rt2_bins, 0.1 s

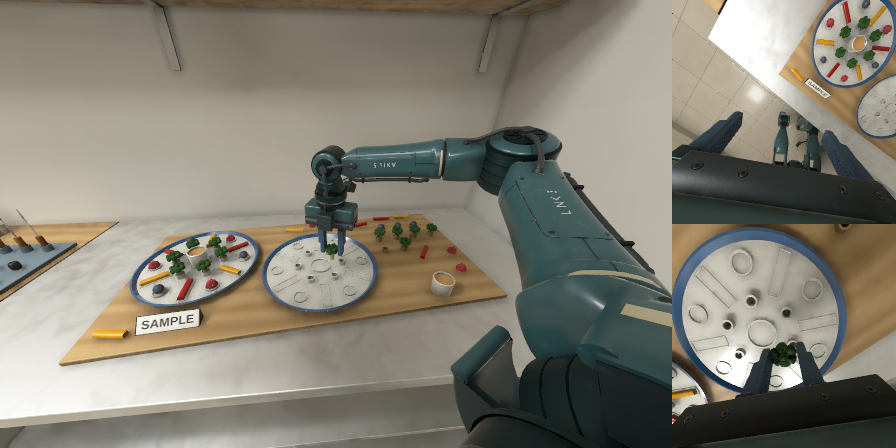R 487 -276 96, -1 -1 -100, -77 -64 1, 33. L 506 223 369, 0 0 -100, 0 -100 0, 110. Base. Head -32 31. Camera 106 -48 428, 73 -46 -51, -53 -85 0

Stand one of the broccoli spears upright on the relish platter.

0 128 141 125 128 128 128 183 128 128 128 128 128 128 0 128 128 128 128 128
